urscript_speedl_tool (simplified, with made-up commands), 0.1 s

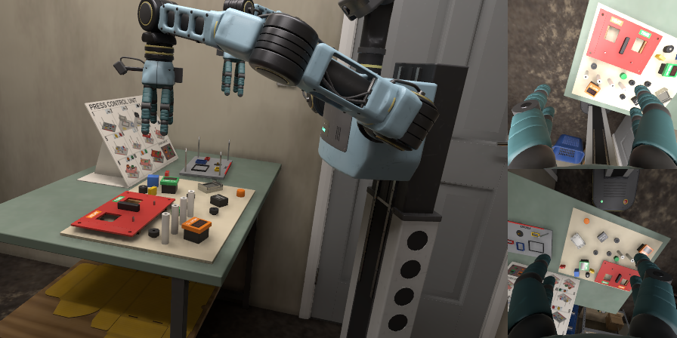R -58 83 1098, -2 100 0, 15 0 -99, 112, tips 19 -66 131, 19 66 131, -19 66 131, -19 -66 131. L -198 148 798, 0 100 0, -13 0 99, 112, tips 19 66 131, 19 -66 131, -19 -66 131, -19 66 131. Base. Camera 1237, 3 28 96, 100 -9 0

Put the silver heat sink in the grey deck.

right: speedl(in_tool([-0.008, -0.219, 0.024, 0.01, -0.12, -0.37]), a=5)
right: rq_move(0)
right: set_thumb([0.000, 0.000, 0.000])
right: set_index([0.000, 0.000, 0.000])
right: set_middle([0.000, 0.000, 0.000])
right: set_ring([0.000, 0.000, 0.000])
left: speedl(in_tool([0.000, 0.000, 0.000, 0.00, 0.00, 0.00]), a=5)
left: rq_move(0)
left: set_thumb([0.000, 0.000, 0.000])
left: set_index([0.000, 0.000, 0.000])
left: set_middle([0.000, 0.000, 0.000])
left: set_ring([0.000, 0.000, 0.000])
set_base([0.000, 0.000, 0.00])
